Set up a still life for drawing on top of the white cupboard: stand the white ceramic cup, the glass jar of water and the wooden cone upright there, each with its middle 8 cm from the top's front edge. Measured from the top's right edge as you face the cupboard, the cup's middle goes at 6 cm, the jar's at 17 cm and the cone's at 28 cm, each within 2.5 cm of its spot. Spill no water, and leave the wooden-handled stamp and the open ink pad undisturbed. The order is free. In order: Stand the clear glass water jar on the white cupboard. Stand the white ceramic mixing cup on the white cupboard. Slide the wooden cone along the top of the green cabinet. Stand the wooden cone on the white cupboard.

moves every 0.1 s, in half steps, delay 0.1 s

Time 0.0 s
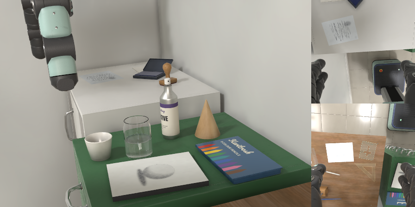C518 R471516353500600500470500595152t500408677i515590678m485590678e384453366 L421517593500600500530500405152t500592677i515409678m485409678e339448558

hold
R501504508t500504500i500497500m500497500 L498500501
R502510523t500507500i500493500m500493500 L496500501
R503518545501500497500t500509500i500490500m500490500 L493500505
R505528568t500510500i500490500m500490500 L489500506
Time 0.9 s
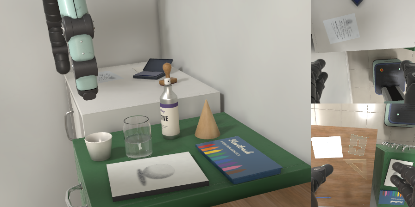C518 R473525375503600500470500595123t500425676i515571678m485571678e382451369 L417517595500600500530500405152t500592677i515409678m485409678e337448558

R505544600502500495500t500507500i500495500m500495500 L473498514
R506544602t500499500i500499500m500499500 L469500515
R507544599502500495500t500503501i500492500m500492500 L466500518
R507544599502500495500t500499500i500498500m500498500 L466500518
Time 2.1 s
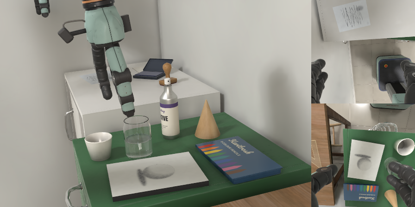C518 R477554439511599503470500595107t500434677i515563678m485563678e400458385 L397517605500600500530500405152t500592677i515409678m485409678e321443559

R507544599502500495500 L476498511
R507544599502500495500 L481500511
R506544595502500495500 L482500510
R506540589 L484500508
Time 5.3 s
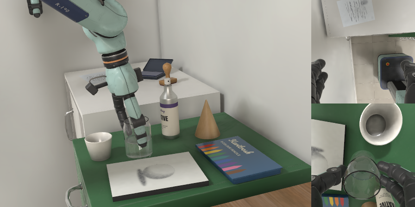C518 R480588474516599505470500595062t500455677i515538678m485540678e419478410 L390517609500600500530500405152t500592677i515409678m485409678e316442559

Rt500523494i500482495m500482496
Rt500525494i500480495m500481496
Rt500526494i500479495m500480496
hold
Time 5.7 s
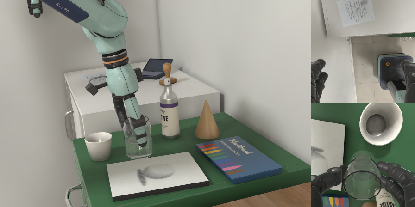C518 R480588474516599505470500595058t500457676i515537678m485538678e419478410 L390517609500600500530500405152t500592677i515409678m485409678e316442559

R500488500
R500476500
R500456500
R498438501
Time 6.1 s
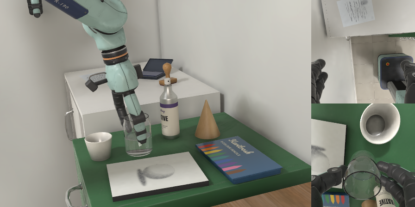C518 R480585474516599505470500595058t500457676i515537678m485538678e418477409 L390517609500600500530500405152t500592677i515409678m485409678e316442559

R498418505
R495412515
R484428544
R470456576500500500500e491492541
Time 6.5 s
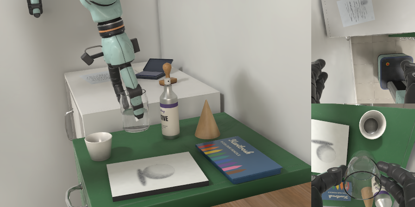C518 R480568476516599505470500595058t500457676i515537678m485538678e414470409 L390517609500600500530500405152t500592677i515409678m485409678e316442559

R462478596
R459488599
R459492601
R459494601
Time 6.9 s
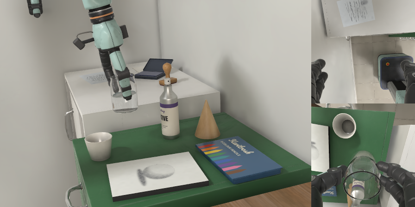C518 R471564496516599505470500595058t500457676i515537678m485538678e412469420 L390517609500600500530500405152t500592677i515409678m485409678e316442559

R459494601
R459494599
R459492599
R460492599e488526574
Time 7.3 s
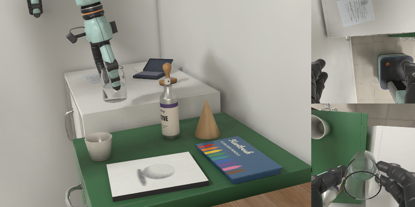C518 R463563517516599505470500596058t500457676i515537678m485538678e410472436 L390517609500600500530500405152t500592677i515409678m485409678e316442559

R461492601
R461494601
R459494599
R459494599
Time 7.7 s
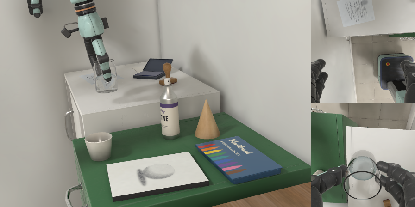C518 R454562539516599504470500595058t500457676i515537678m485538678e406479454 L390517609500600500530500405152t500592677i515409678m485409678e316441559

R460496597
R463502589
R473518567
R485534541
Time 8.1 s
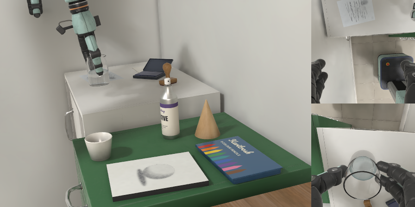C518 R446562558516599505470500595058t500457676i515537678m485538678e397489473 L389517609500600500530500405152t500592677i515409678m485409678e316441559

R496536518
R498528505
R500512500
R500502500502498499500
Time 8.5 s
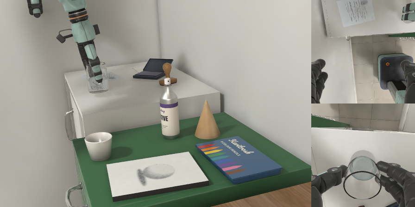C518 R445569562516599505470501595058t500457676i515537678m485538678e395496478 L390517609500600500530500405152t500592677i515409678m485409678e316442559

hold
hold
hold
hold
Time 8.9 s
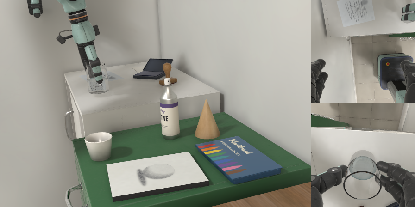C518 R445569562517598505469500595058t500457676i515537678m485538678e396495478 L390517609500600500530500405152t500592677i515409678m485409678e316442559

R499504498
R499512498
R500518500
R500516500
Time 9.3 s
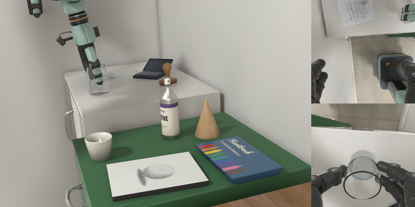C518 R445571562517598505470500595058t500457676i515537678m485538678e396495478 L390517609500600500530500405152t500592677i515409678m485409678e316442559

R500508500
hold
hold
Rt500519496i500485497m500485497
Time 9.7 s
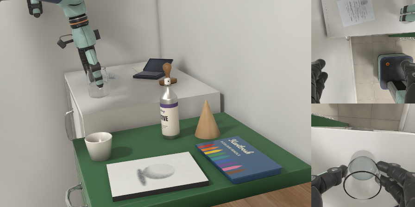C518 R445573562517598505469500595058t500457676i515537678m485538678e397496478 L390517609500600500530500405152t500592677i515409678m485409678e316441559

Rt500507499i500495499m500495499
Rt500499500i500501500m500501500
R499498498
hold
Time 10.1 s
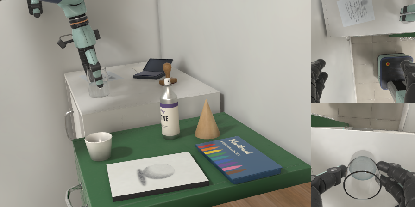C518 R445573562517598506469500595062t500455676i515539678m485539678e397496478 L389517609500600500530500405152t500592677i515409678m485409678e316442559

R500498500t500499500i500501500m500501500
Rt500497500i500503500m500503500
R500498500t500493500i500509500m500509500
Rt500491500i500511500m500511500
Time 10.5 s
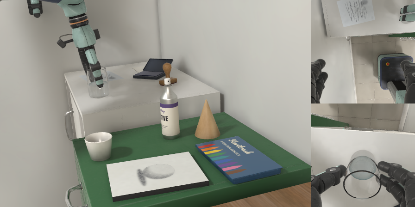C518 R445573562517598505469500595066t500453677i515541678m485541678e397496478 L390517609500600500530500405152t500592677i515409678m485409678e316442559

Rt500492500i500511500m500511500
Rt500496500m500506500
R500496500t500501500i500502500m500502500
R500482500t500498500i500504500m500503500
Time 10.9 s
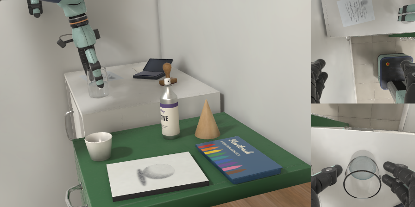C518 R445572562517598505469500595086t500444677i515552678m485553678e397496478 L390517609500600500530500405152t500592677i515409678m485409678e316442559

R499464498t500494500i500507500m500507500
R500436494500502500500t500492500i500509500m500509500
R503414484498504501500i500506500m500506500
R504414458499508503500e503452467
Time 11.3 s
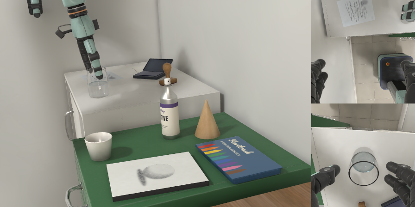C518 R445562561517598505470500596099t500438677i515560678m485560678e395493477 L390517609500600500530500405152t500592677i515409678m485409678e316442559

R508430432499512504500e522434435
R513464411498514505500
R512494407498514507500
R512518402498516507500
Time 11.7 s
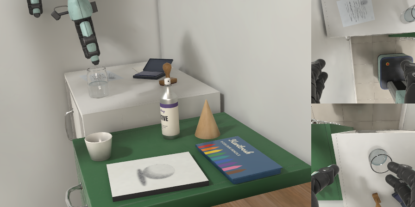C518 R447551546515599503479500598102t500437677i515561678m485561678e398480466 L390517609500600500530500405152t500592677i515409678m485409678e316442559

R514526395498518507500
R515532391498518507500
R515532391498518507500
R515532391498518507500e523480415
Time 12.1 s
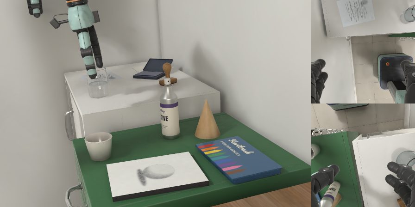C518 R450557524511599501491499600102t500437677i515561678m485561678e404471447 L389517609500600500530500405152t500592677i515409678m485409678e316442559

R515532391499518509500
R515532391499518509500
R517532390500520506500
R515534391500520506500
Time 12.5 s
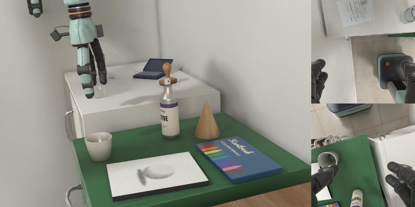C518 R453564501506600500505500600102t500437677i515561678m485561678e408467429 L390517609500600500530500405152t500592677i515409678m485409678e316442559

R514534389500518506500
R514538400500516506500
R512548413500514506500
R509550440499510504500
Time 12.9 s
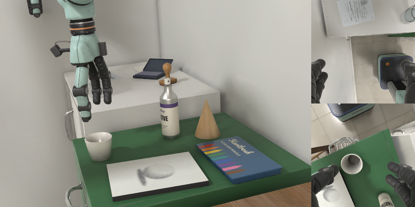C518 R456572479502600500518499598102t500437677i515561678m485561678e409464414 L389517609500600500530500405152t500592677i515409678m485409678e316442559

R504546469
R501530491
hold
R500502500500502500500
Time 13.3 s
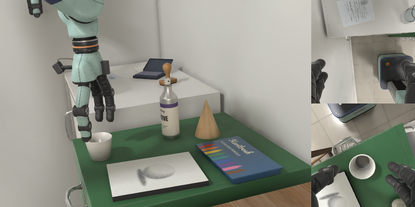C518 R456580473500600500521500598102t500437677i515561678m485561678e411467410 L389517609500600500530500405152t500592677i515409678m485409678e316442559

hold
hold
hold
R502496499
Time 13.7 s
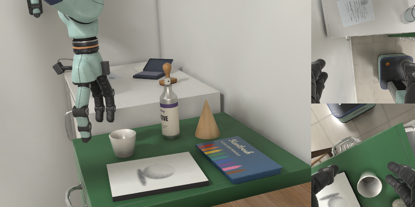C518 R456580473500600500522500598102t500437677i515561678m485561678e411467410 L390517609500600500530500405152t500592677i515409678m485409678e316442559

R502486499
R506474500500502500500
R527476503500512500500e505506502
R547488507500522500500
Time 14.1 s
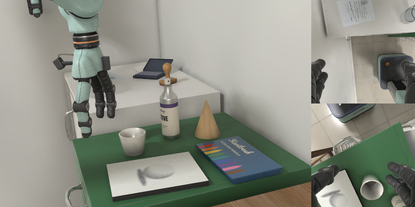C518 R458576473500600500523500597102t500437677i515561678m485561678e410466409 L389517609500600500530500405152t500592677i515409678m485409678e316442559

R560510507500528500500
R558522507500528500500
R546522505500522500500
R529514505500514500500
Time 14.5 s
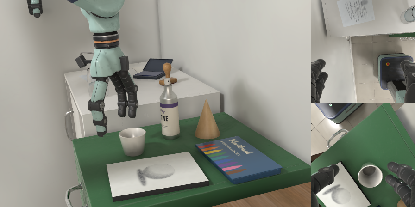C518 R469579474500600500542500591102t500437677i515561678m485561678e415472413 L390517609500600500530500405152t500592677i515409678m485409678e316442559

R513506502499508498500
hold
hold
R513500502
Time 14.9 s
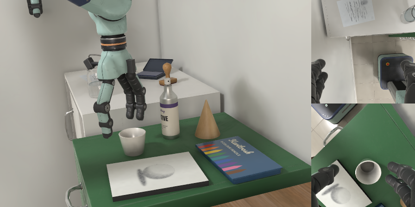C518 R472580475500600500546500589102t500437677i515561678m485561678e417475415 L389517609500600500530500405152t500592677i515409678m485409678e316442559

R525500504
R529500505
R527500503
R516500503
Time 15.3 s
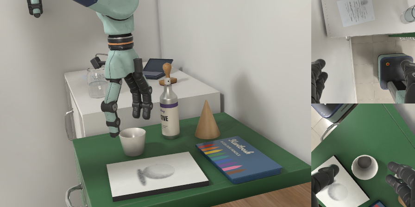C518 R477580475500600500546500589102t500437677i515561678m485561678e418477417 L390517609500600500530500405152t500592677i515409678m485409678e316442559

hold
R502498499
hold
R500502500t500505500i500498500m500499500
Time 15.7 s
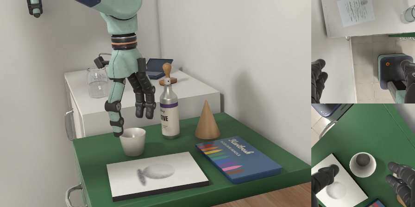C518 R478580476500600500546500589102t500437677i515561678m485561678e419478418 L389517609500600500530500405152t500592677i515409678m485409678e316442559

R498514501t500508500i500495500m500496500
R498530501t500506500
R500546500t500502500i500495500m500495500
R500556500i500495500m500495500
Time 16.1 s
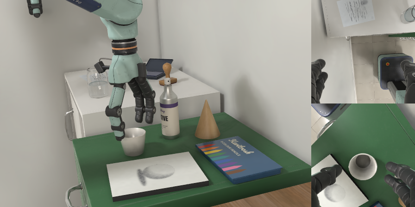C518 R478584476500600500546500589091t500444677i515557678m485558678e419480418 L389517609500600500530500405152t500592677i515409678m485409678e316442559

R499550498i500495500m500495500
R497534499t500502500i500495500m500495500
R498516501t500503500i500495500m500495500
R500504500t500505500i500495500m500495500
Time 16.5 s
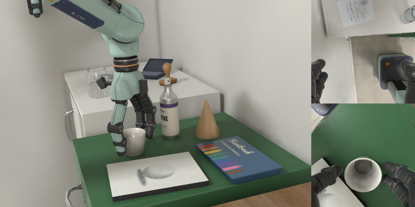C518 R478593476500600500546500589085t500444677i515551678m485552678e422484419 L390517609500600500530500405152t500592677i515409678m485409678e316442559

Rt500505500i500495500m500495500
Rt500505500i500495500m500495500
Rt500505500i500495500m500495500
Rt500505500i500495500m500495500
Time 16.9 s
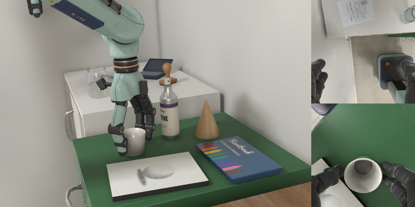C518 R478593476500600500546500589073t500450677i515545678m485546678e422484419 L390517609500600500530500405152t500592677i515409678m485409678e316442559

Rt500505500i500495500m500495500
Rt500505500i500495500m500495500
Rt500505500i500495500m500495500
Rt500505500i500495500m500495500
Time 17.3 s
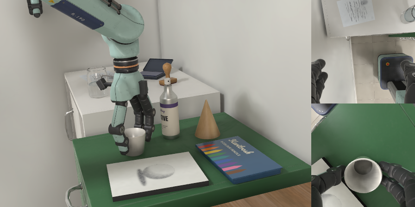C518 R478593476500600500546500589061t500456677i515540678m485540678e422484419 L390517609500600500530500405152t500592677i515409678m485409678e316442559

Rt500505500i500495500m500495500
Rt500505500i500495500m500494500
Rt500500499i500500499m500494500
Rt500499500m500494500
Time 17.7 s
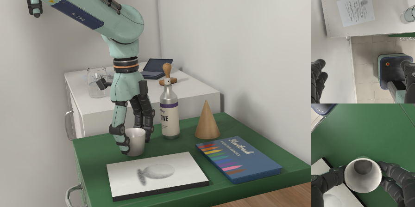C518 R478593476500600500546500589053t500460677i515537678m485535678e422484419 L390517609500600500530500405152t500592677i515409678m485409678e316442559

Rt500510498i500492498m500494498
Rt500521495i500485497m500488496
Rt500528492i500480496m500483495
Rm500482495
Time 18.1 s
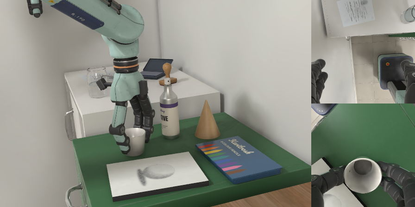C518 R478593476500600500546500589050t500461676i515535677m485533678e422484419 L390517609500600500530500405152t500592677i515409678m485409678e316442559

R500498500i500480495
R500486500
R501470502
R497446510
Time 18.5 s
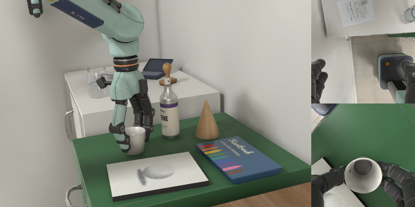C518 R478592476500600500546500589050t500462676i515535678m485533678e422484419 L390517609500600500530500405152t500592677i515409678m485409678e316442559

R489432523501504502500e486474503
R478440552501510502500
R468458577500514500500
R461470594498514501500
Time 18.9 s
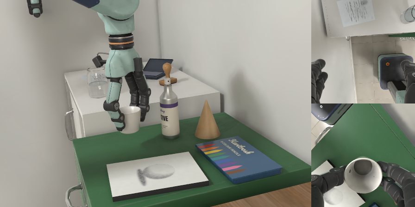C518 R475579483500600500550500586050t500462676i515535678m485533678e419479421 L390517609500600500530500405152t500592677i515409678m485409678e316441559

R460472597500516500500
R459474595500516500500
R459476595500516500500
R460476597500516500500
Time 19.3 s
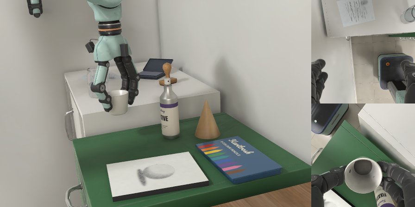C518 R466574504500600500560500580050t500462676i515535678m485533678e415478435 L390517609500600500530500405152t500592677i515409678m485409678e316441559

R460478597500516500500
R459476595502516499500
R460480592502514499500e477524567
R466500580500512500500e481534562
